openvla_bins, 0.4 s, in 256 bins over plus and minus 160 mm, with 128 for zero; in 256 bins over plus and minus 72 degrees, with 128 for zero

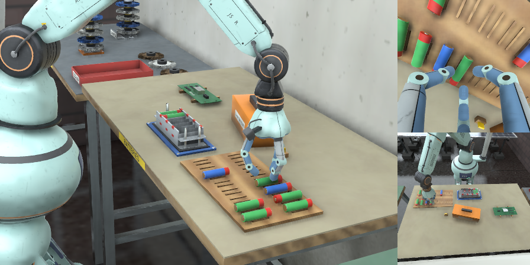R 158 87 1314, 0 94 33, -41 -30 86, 37, tips 0 -26 147, 23 13 147, -23 13 147. Base. Camera 629, 2 -92 -39

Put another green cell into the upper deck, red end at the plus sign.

128 138 132 128 128 128 42 128 132 128 122 125 128 134 124 128 128 128 128
